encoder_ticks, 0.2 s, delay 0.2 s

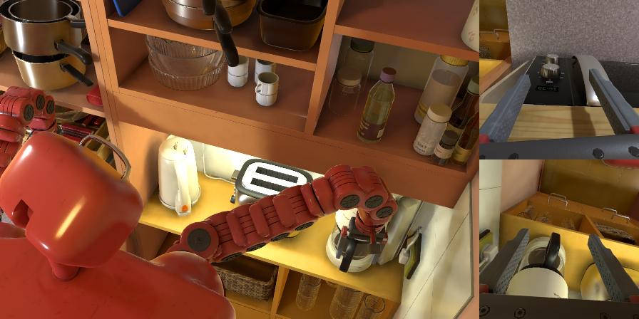R joints -13 37 36 6 -24 -40 -71, 463 -542 266, 0 0 -100, 0 100 0, 80. L joints 68 36 -30 5 19 -39 0, 622 356 265, 0 0 -100, 0 100 0, 80. Torso joints 741. Camera -273 -311 1305, 70 9 -71, 16 -99 4
1904,2473,2460,2116,1773,1598,1245,80,2826,2463,1706,2103,2265,1600,2042,80,741

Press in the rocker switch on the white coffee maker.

1974,2466,2448,2096,1866,1620,1242,26,2888,2455,1690,2117,2367,1598,2074,23,742
